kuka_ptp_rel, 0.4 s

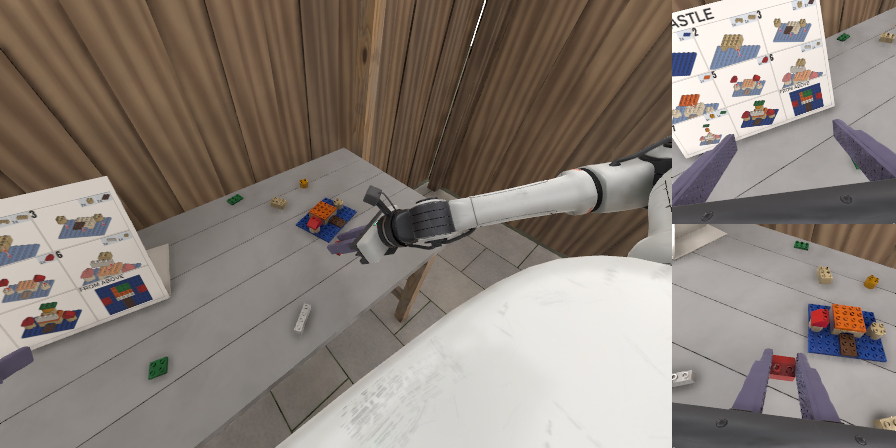R joints 66 82 -96 131 -152 36 57, 458 -264 93, 66 26 -71, 37 -93 0, 30. L joints 1 34 20 129 -127 83 -7, 486 324 190, 72 -26 -64, -34 -94 0, 128. Torso joints 310. Base. Camera 137 -45 561, 58 -39 -72, -55 -83 0

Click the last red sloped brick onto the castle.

R: PTP_REL {A1 2.93, A2 -6.69, A3 -0.44, A4 -2.84, A5 -4.25, A6 14.54, A7 16.96}
R: GRIP(0.1)
